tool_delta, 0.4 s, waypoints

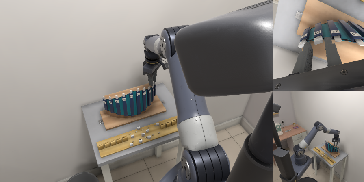R 47 788 908, 0 100 0, -49 0 -87, 25. Base. Camera 976, -3 68 73, 100 4 0

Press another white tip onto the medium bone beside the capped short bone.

R515547467500500511500
